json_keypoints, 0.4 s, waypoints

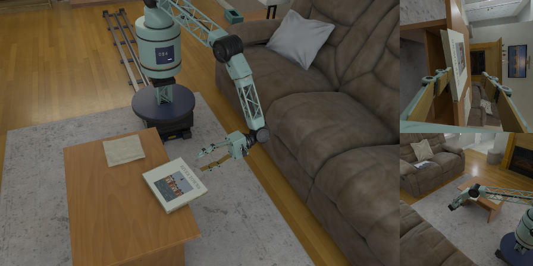R 949 -55 526, 9 -98 -17, -19 -19 96, 85. Base. Camera 1946 -478 1688, -69 28 -67, 36 93 1
{"arm": {"points": [938.3, 63.2, 546.3, 958.7, -44.9, 475.3, 938.5, -64.3, 576.0]}, "base": [0.0, 0.0, 0.000]}

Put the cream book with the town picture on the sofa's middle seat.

{"arm": {"points": [931.7, 50.3, 466.9, 955.3, -66.8, 413.4, 953.2, -68.3, 517.9]}, "base": [-0.1, 0.1, 0.001]}
